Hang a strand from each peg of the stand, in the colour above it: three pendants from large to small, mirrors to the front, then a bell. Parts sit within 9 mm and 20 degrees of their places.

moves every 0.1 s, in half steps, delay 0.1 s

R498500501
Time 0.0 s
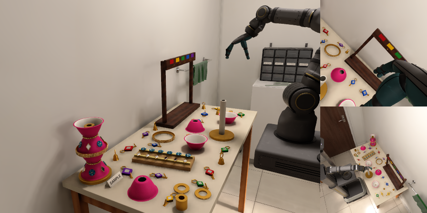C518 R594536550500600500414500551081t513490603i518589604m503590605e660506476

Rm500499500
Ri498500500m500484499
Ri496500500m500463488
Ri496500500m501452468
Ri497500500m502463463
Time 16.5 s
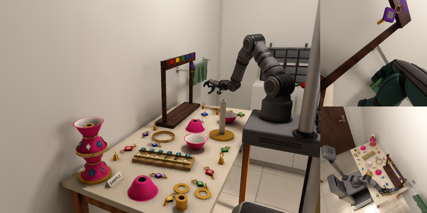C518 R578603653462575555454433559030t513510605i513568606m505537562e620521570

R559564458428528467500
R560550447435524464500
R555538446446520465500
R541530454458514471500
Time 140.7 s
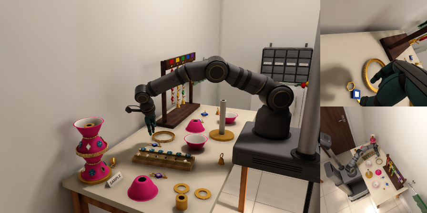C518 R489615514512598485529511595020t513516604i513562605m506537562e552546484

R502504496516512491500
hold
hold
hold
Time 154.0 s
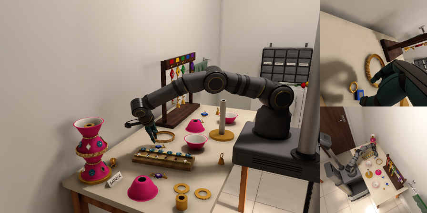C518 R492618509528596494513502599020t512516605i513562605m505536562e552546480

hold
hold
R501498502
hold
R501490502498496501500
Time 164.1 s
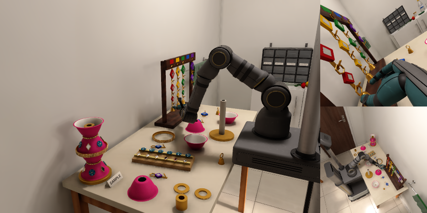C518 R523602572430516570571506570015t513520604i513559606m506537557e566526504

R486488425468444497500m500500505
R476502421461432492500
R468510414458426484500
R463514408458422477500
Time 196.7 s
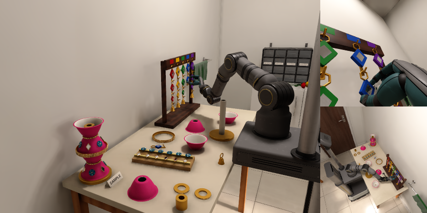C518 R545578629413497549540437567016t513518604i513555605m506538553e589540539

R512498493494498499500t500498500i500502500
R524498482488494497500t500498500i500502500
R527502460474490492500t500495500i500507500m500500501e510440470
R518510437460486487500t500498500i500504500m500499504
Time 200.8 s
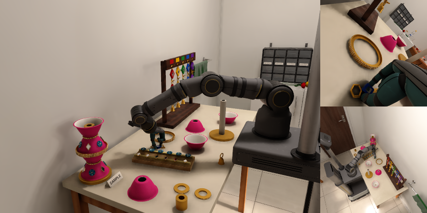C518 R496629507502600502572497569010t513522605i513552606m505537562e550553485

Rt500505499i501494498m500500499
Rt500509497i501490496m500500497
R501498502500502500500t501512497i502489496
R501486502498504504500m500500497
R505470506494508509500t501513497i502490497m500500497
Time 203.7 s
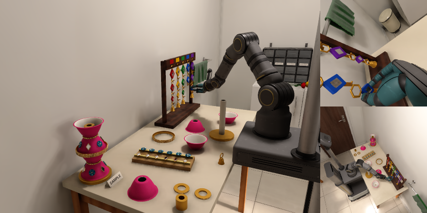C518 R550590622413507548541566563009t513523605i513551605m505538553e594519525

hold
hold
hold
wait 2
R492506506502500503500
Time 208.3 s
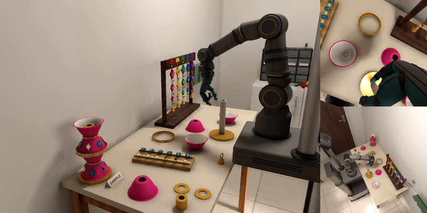C518 R560583523548568444450573546020t513517605i513562606m505536562e607501491

R480530400456422515500
R481534402455424516500
R482538403453424520500
R482540406452426523500
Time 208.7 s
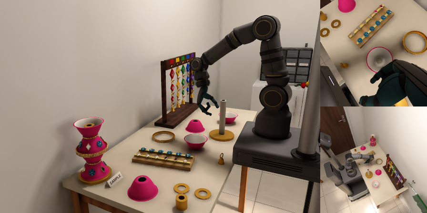C518 R557589503569558457432573490020t513517605i513562606m505536562e600503494

R482544409452426526500
R482548413452428529500
R486552418451430532500
R488558424450432533500
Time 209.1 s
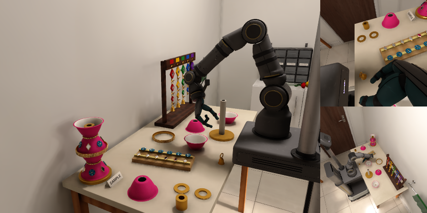C518 R555596490575559471436555446020t513517605i513562606m505536562e593505497

R489562428448434534500
R492568436450440533500
R498572444451446532500
R506566461458458527500
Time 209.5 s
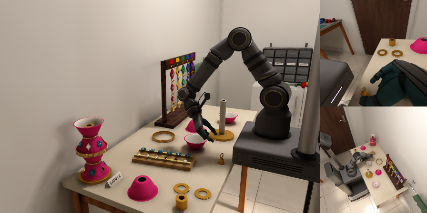C518 R553608477572567481457522412020t513517605i513562606m505536562e581513503

R509556476467468522500
R509534488481482514500
hold
hold
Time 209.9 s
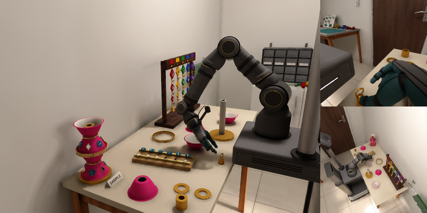C518 R554617473567572481473500404020t513517605i513562606m505536562e572522509

R501500502500500500500
hold
R501502502
R507518500
R515536496500498500500
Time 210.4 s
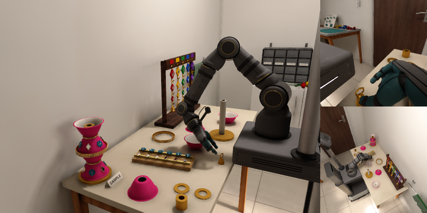C518 R554618473567572482473500404020t513517605i513562606m505536562e572522509

R520548493
R521548492
R518536494
R513524498t500503500i500496500
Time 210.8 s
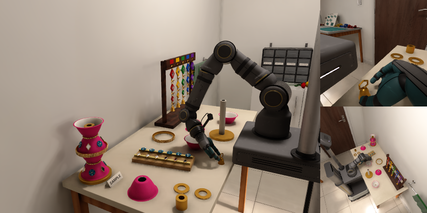C518 R557626471567572482474500403020t513517605i513562606m505536562e569526510

R507514500t500506500i500494500
hold
R503502500t500505500i500494500
Rt499505500i500494500
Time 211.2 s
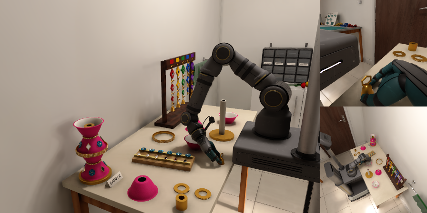C518 R559628471567572482474500403011t513522605i513556606m505536562e568528511

Ri500494500
hold
Rt500504499i500495498
Rt501508498i501491497m500500498
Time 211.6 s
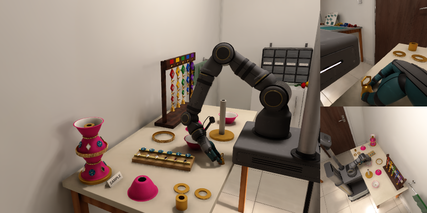C518 R559628471567572482474500403008t513524605i513553606m505536562e568528511

Rt501511496i502489496m500500497
hold
R501486502503504500500t500507498i501494498m500500497
R499470506510510500500t499495502i499506502m500500503
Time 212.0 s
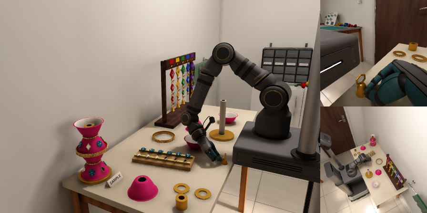C518 R559628471567572482474500403000t514533602i515543603m505537559e568527511

R496462515513514500500t499497503i499503503
R498474514510512500500t499499502
R500488510t500503501i500498501
Rt500505500i501495499
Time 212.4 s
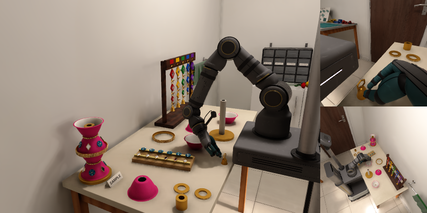C518 R559623473566573482467506406000t513531605i514546606m505536562e573522509

Rt500506500
R500498500500498503500t500497500i499505500
R500496497499490506500t500490500i499511500
R502492493498482511500t500484499i499516500
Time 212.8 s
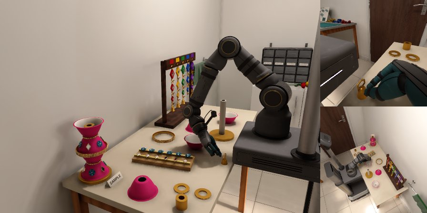C518 R559623473565574482468506406000t513532605i514546605m505537562e573522509

R503490490497478512500i499514500
R503490490496478515500t500491500
R504490492495478514500t500496500
R504492495497480512500
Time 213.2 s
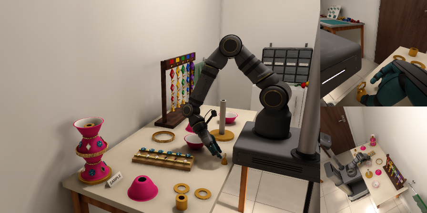C518 R559622471560579490481502402019t512518605i513561605m505537562e574520507

R504492495497482510500
R502494496499488508500
R500496497499492506500
hold
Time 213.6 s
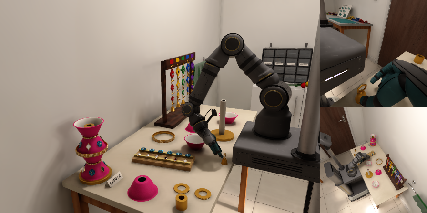C518 R559621471557582494489500401019t513517604i513562605m505537562e575519506

hold
hold
R508520501500502500500
R517538500
R520544500
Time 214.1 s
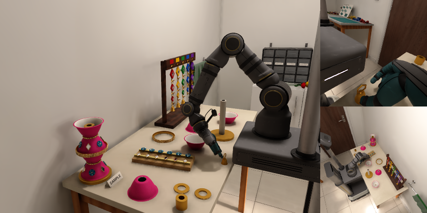C518 R560623470556582494490500401019t513517604i513562605m505537562e573520507

R517534500500502500500t500503500i500497500
R510520500t500505500i500495500
R504510499t500505500i500495500
R500504500t500505500i500495500
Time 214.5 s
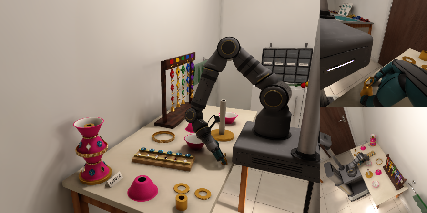C518 R563628470556582494489500401015t513520604i513559605m505537562e572523509

Rt500504500i500495500
Rt500504500i500495500
Rt500504500i500494500
Rt500501499i500497499
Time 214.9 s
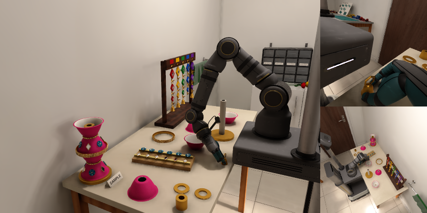C518 R563629470556582494489500401009t513524605i513555606m505537562e571523509

Rt500505498i501493498m500500499
Rt501510497i502490496m500500497
R501496502t501511497
R500484503503506500500t501512497i502490497m500500497
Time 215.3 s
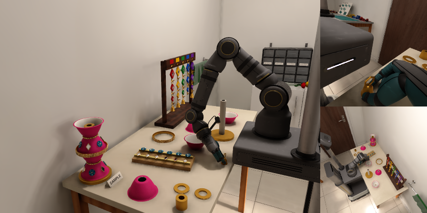C518 R563629470556582494489500401008t513524604i513552605m505537561e571523509

R498470507506512501500m500500497
R492454526512524499500t501511497
R484446552516536498500i501490497m500500497
R472440589519544498500
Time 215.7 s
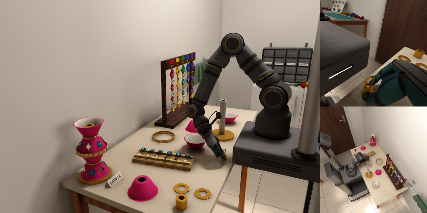C518 R561622474556583492477506403007t513525604i513553605m506537557e578516507

R461440619522550499500
R459444638522554499500m500500498
R462450646523556498500
R467458650523562498500
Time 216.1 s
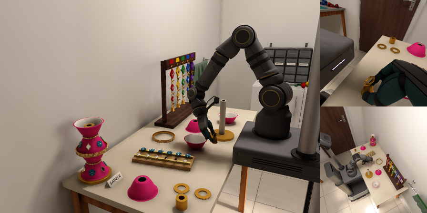C518 R554612496552584485447518417007t513525604i513553605m506537555e588510507

R471464654523566498500m500501498
R477472657523572498500
R483478658526576498500
R491484659526582498500
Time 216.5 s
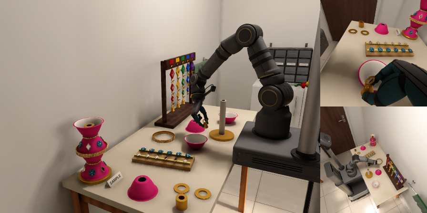C518 R550606523545586476418529450008t513525604i513553605m506538553e593509509

R497490660526584501500
R505498661524586502500
R511506659522588503500
R522512656520588507500
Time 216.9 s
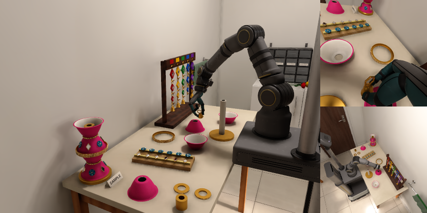C518 R549605547532590470405532495008t513525604i513553605m506538553e594510512

R529516656520590510500
R535520654517590512500
R538520654516588515500
R535518654514588519500
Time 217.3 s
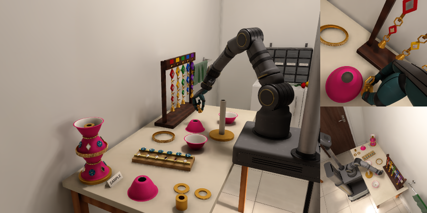C518 R555608578506595468419523554008t513525604i513553605m506538553e596514521

R529512653512586526500
R517500652510586533500
R504488649507582540500
R484476639504574542500
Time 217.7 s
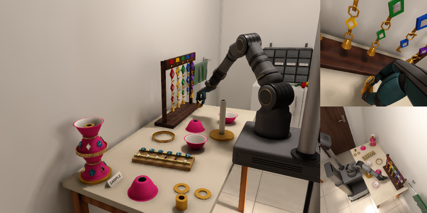C518 R558608605474594479454508589008t513525604i513553605m506538553e599521529

R469472626501566544500
R459476598500552540500
R458484571498540534500
R470492540500524523500
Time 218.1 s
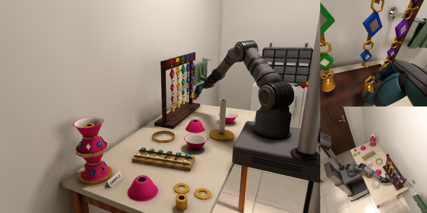C518 R553604624449586491483501599008t513525604i513553605m506538553e598527535

hold
hold
hold
hold
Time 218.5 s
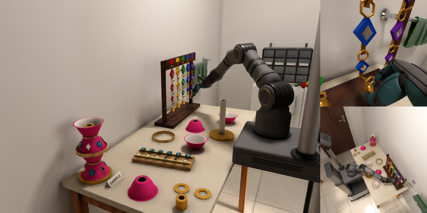C518 R550603627442582495491500600008t513525604i513553605m506538553e598530537

hold
R496506501500504500500
R491510502499506498500
R487512502
R484508505
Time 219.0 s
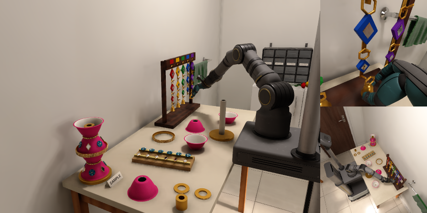C518 R548605627443582496493501600008t513525604i513553605m506538553e597531537

R478510511
R475514514
R477518512
R485514506
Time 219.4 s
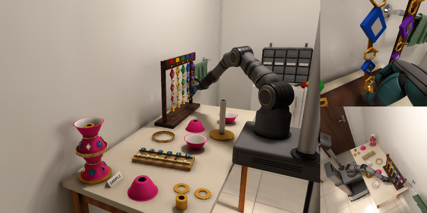C518 R545607629443582495493501600008t513525604i513553605m506538553e594535538

R492508503
hold
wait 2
R500502500t501505499i501495499
R500504500t499500500i500499500
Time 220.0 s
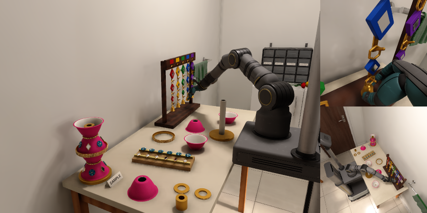C518 R544608630443582496494501600008t513525604i513553605m506538553e594536539

Rt500499500i500501500
R503500500t500498500i500502500
R510490500499500496500t500498500i500502500
R521476494498498491500t500498500i500503500
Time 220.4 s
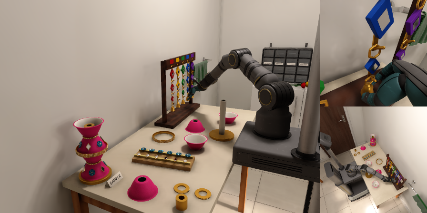C518 R544608630443582496494501600011t513523604i513555606m506538553e594536539

R532460479496496488500t500496500i500505500m500499503
R542448459496496488500t500499500i500502500m500500505e502440459
R559444438t500494500i500506500m500500505e520420447
R578448427499500498500t500489500i500511500m500500505e543412440
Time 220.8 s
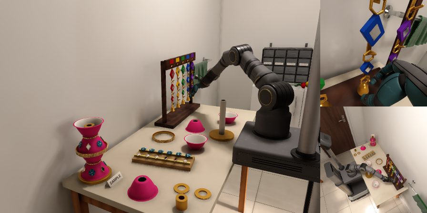C518 R550602625448585493492503600015t513520604i513559606m506537556e594526532

R602460436501502504500t500484500i500516500m500500504e564424449
R617472453503502510500t500481500i500518500m500499504e570446463
R610480467503502510500t500483500i500517499e561464472
R588484474503502510500t500484499i500515498
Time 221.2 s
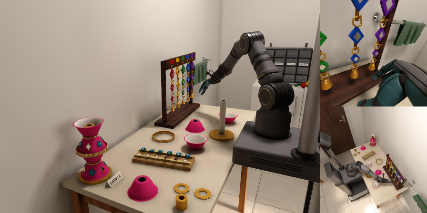C518 R565595616447584495493502600037t513506605i513574606m506537561e603517526

R554490482
Rt500494499
hold
hold
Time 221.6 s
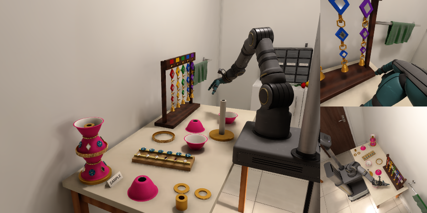C518 R577593612443582496494500600060t513490603i513589604m506536562e609513523

hold
hold
hold
hold
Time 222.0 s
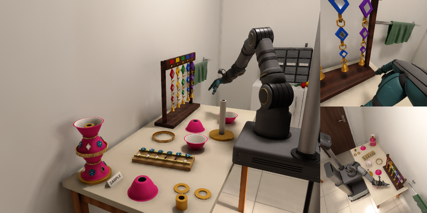C518 R577593612443582496494501600061t513489603i513589604m506536562e609513523

hold
hold
hold
hold
